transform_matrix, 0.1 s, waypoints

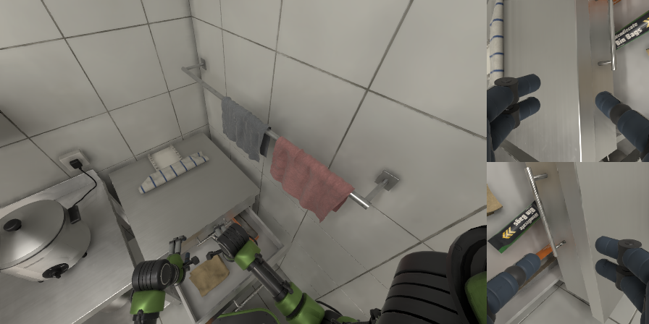R 430 35 339, 65 28 -71, 67 23 70, 50, tips 0 -34 145, 12 33 146, -12 33 147. L 397 177 359, 78 -7 -63, -62 -22 -75, 50, tips 0 34 145, 12 -33 147, -12 -33 146. Base. Head -8 48. Camera 109 -10 1140, 66 -9 -74, -14 -99 0
right matrix: -0.359 0.673 0.647 0.430 0.932 0.229 0.280 0.035 0.040 0.704 -0.709 0.339; gripper: 0.050; thumb: 0.000 -0.034 0.145; index: 0.012 0.033 0.146; middle: -0.012 0.033 0.147
left matrix: 0.085 -0.624 0.777 0.397 -0.972 -0.222 -0.073 0.177 0.218 -0.749 -0.625 0.359; gripper: 0.050; thumb: 0.000 0.034 0.145; index: 0.012 -0.033 0.147; middle: -0.012 -0.033 0.146
base: 0.000 0.000 0.000
head: -0.139 0.838

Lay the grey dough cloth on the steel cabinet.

right matrix: -0.039 0.549 0.835 0.461 0.999 0.018 0.034 0.006 0.004 0.836 -0.549 0.348; index: 0.012 0.032 0.146
left matrix: -0.060 -0.529 0.847 0.464 -0.997 -0.002 -0.072 0.191 0.039 -0.849 -0.527 0.383; thumb: 0.000 0.035 0.145; middle: -0.012 -0.032 0.146
base: -0.001 -0.001 0.000
head: -0.142 0.838
